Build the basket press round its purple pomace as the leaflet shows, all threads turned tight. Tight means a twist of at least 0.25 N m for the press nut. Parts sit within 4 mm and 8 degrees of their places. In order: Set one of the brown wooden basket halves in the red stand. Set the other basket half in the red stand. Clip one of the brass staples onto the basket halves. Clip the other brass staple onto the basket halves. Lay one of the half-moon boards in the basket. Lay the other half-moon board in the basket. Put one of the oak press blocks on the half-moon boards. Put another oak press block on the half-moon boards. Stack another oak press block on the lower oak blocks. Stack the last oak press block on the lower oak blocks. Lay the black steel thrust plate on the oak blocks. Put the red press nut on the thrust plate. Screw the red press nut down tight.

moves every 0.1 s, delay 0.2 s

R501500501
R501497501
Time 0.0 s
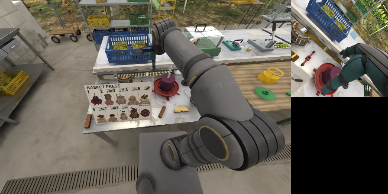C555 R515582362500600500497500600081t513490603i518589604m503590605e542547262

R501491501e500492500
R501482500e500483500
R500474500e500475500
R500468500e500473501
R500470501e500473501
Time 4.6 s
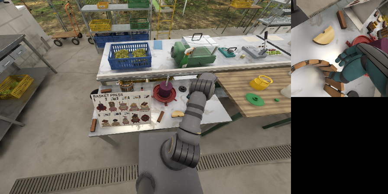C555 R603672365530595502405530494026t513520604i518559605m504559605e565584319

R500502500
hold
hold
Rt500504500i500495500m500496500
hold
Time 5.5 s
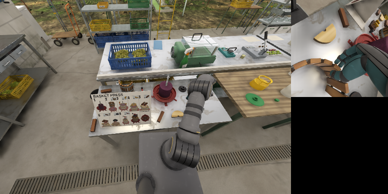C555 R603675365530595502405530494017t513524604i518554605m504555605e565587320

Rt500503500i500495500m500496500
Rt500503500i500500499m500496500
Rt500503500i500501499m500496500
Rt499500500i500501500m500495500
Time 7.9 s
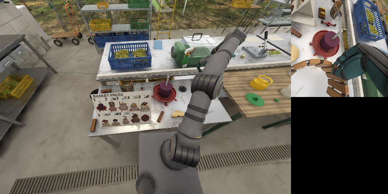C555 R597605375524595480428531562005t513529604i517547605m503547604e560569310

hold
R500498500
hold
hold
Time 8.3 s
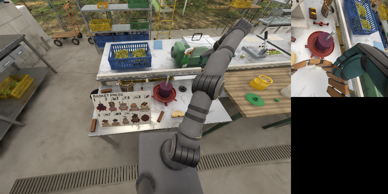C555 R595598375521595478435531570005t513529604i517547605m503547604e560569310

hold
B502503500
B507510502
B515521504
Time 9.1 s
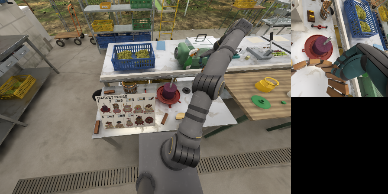C555 R595598376521595478435530570005t513529604i517547605m503547604e562569309

B538553510
B536551509
B533546508
B527539507
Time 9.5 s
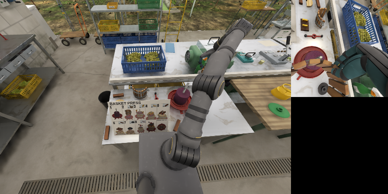C555 R596598375521595478435531570005t513529604i517547605m503547604e564569308

B521529505
B513518503
hold
hold
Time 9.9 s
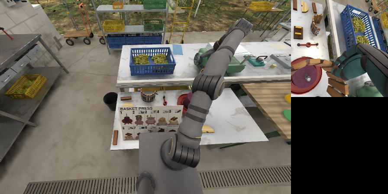C555 R596598375521595477435531569005t513529604i517547605m503547604e563569309

hold
hold
hold
R499512505500507500500
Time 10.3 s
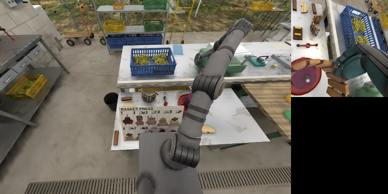C555 R595598375521595478435531570005t513529604i517547605m503547604e560569310

R499526511499514501500
R501545519499524501500
R503557526499530501500
R509565530499535501500
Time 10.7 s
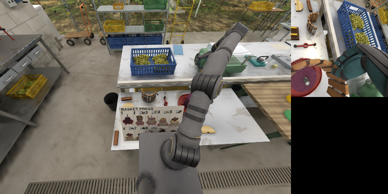C555 R595604378518595475442531575005t513529604i517547605m503547604e559569310

R514568531499536502500
R521569529499536502500
R526568524500534502500
R527564512500530501500
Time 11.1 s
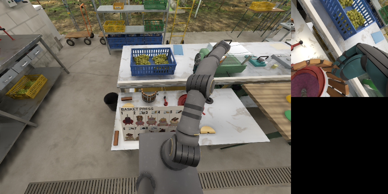C555 R598626387504595469476531592005t513529604i517547605m503548604e558574315

R524559499500524501500e503521510
R518548486500516500500t500514495i500490496m500497499
R511536479500509500500
R505520482
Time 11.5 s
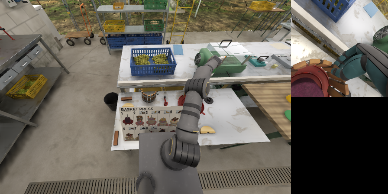C555 R606649391492595469507532595005t513529604i517547605m503548604e561585321

hold
hold
hold
R500499500
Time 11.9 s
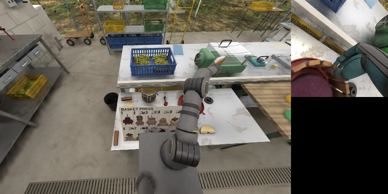C555 R608656386490595470512532594006t512529604i517547604m503548605e559584321

R500500499
R501504493499502500500
R501509488499503499500
R501512487499503499500
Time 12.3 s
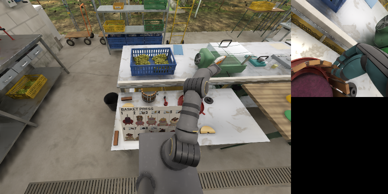C555 R608656385490595469512532594006t512529604i517547604m503548605e559584321

R500513490
R500513492501501500500
R500511493502501500500
R500507495
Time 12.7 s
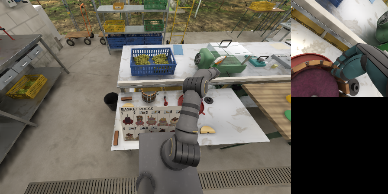C555 R608661381490595469515532593006t512529604i517547604m503548605e558582320

R500503497501500500500
hold
hold
hold
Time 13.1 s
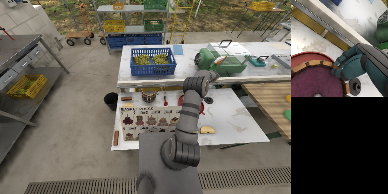C555 R608663380490595471516530594005t512529604i517547604m503548605e558581320

Rt501507498i500496499m500498500
R500501500t500501500i500499500m500499500
Rt500499500i500501500m500501500
Rt500498500i500501500m500502500
Rt500498500i500502500m500503500
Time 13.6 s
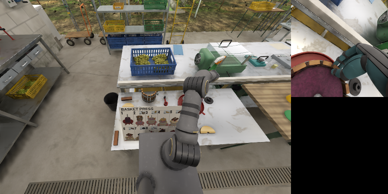C555 R608663380490595471516530594007t512528604i518548605m503548605e558581320

Rt500497500i500502500m500503500
Rt500496500i500502499
Rt500496500
hold
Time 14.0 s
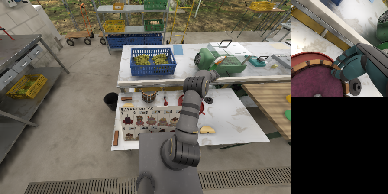C555 R608663380490595471516530594012t512526604i518550605m503552605e558581320

Rt500498500
hold
Rt500501500
Ri500502501m500502500
hold
Rt501501501i500502501
Ri500501500
R500494500t501496500i500505500m501504500
R500485500t501495500
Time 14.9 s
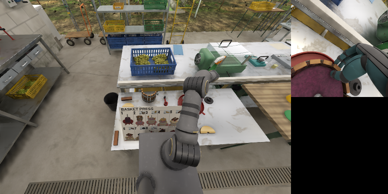C555 R608663380490595471516530594017t512524604i518553605m503554605e558581320

R494479501501501500500i500504500
R483481502503503499500t500498500m500502500
R466487505505505498500
R448492508506507497500e458475489
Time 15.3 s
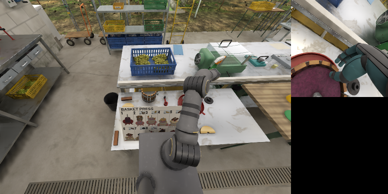C555 R608659380490595471516530594025t513520604i518558605m504558605e557580319

R435495509507509496500e451475485
R428497509508510496500e448477482
R425500506509510496500
R424502504509508496500
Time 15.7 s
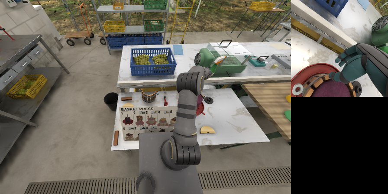C555 R593656383491597479524523594026t513520604i518558605m504559605e545571315

R424505501509507496500
R425507499508506496500
R425510496508505496500
R425510494509504496500
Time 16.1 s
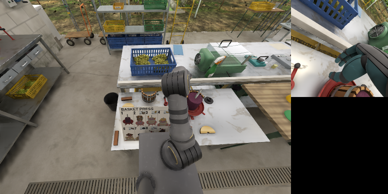C555 R567657385495599490535511593026t513520604i518558605m504559605e529565308

R425511492510503496500
R425510491510502496500
R425509489510501495500e430538458
R426507488511499494500e430549448
